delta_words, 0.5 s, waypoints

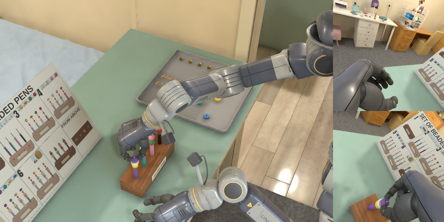R -93 968 808, 0 100 5, -99 0 -13, 5, tips 15 31 124, 16 59 126, 6 44 68, -10 41 60, -22 40 55. L -59 952 628, -68 57 46, 56 0 83, 25, tips 15 -27 124, 21 -66 125, 4 -67 125, -12 -67 122, -27 -69 109. Base. Camera 1111, 0 70 72, 100 0 0

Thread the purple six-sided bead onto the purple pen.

R right 1 up 1 away 1 close 5t500506498i501495499m500500500r500500500l500500501 L right 0 tipaway 0 open 1t500500500i500499500m500500500r500500500l500500500 B500500500
